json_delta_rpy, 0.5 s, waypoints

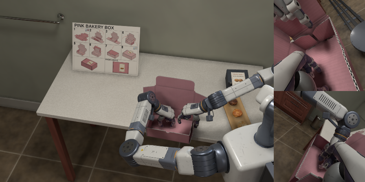R 428 161 119, 2 14 -99, 47 87 14, 46, tips 15 1 124, 15 80 125, 6 44 75, -10 40 66, -21 39 60. L 522 235 18, 2 2 -100, 22 97 2, 22, tips 15 -21 124, 15 -72 125, 6 -44 74, -10 -40 66, -21 -39 59. Camera -640 586 1540, 69 -12 -72, -22 -97 -5

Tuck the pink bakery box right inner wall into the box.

{"right": {"position": {"x": -11.6, "y": -67.7, "z": 30.1}, "rotation": {"roll": 10.3, "pitch": -3.1, "yaw": 0.3}, "grip": 0.34, "thumb": {"thumb_x": 0.3, "thumb_y": 14.2, "thumb_z": 0.8}, "index": {"index_x": 0.0, "index_y": -0.3, "index_z": 0.0}, "middle": {"middle_x": 0.0, "middle_y": -0.1, "middle_z": 0.2}, "ring": {"ring_x": 0.0, "ring_y": 0.0, "ring_z": 0.2}, "little": {"little_x": 0.4, "little_y": 0.1, "little_z": -0.1}}, "left": {"position": {"x": -0.4, "y": -0.1, "z": -11.9}, "rotation": {"roll": 1.4, "pitch": 0.4, "yaw": 0.0}, "grip": 0.32, "thumb": {"thumb_x": 0.1, "thumb_y": 0.2, "thumb_z": -0.1}, "index": {"index_x": -2.1, "index_y": -18.1, "index_z": 1.1}, "middle": {"middle_x": -0.1, "middle_y": 0.0, "middle_z": 0.1}, "ring": {"ring_x": 0.0, "ring_y": -0.1, "ring_z": -0.6}, "little": {"little_x": -0.2, "little_y": -0.1, "little_z": 0.1}}}
